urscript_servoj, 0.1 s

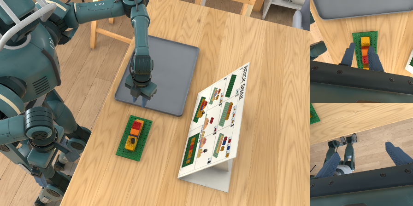R joints 2 124 25 107 -49 102 -151, 325 -354 326, 0 0 -100, 0 -100 0, 110. L joints 103 26 -97 97 -78 87 -37, 450 70 125, 0 -1 -100, 96 -29 0, 31. Torso joints 433. Base. Camera 645 -718 1241, -10 58 -81, 96 28 8
servoj([0.0308, 2.1661, 0.4436, 1.8638, -0.8468, 1.7762, -2.6409]) # right
rq_move(0) # right
servoj([1.8037, 0.4539, -1.6926, 1.6956, -1.3617, 1.5191, -0.6434]) # left
rq_move(182) # left
set_torso([0.433])
set_base([0.000, 0.000, 0.0000])

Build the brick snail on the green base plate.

servoj([1.7927, 0.6107, -1.6965, 1.7979, -1.3884, 1.5317, -0.8092]) # left
set_base([0.000, 0.000, 0.0001])
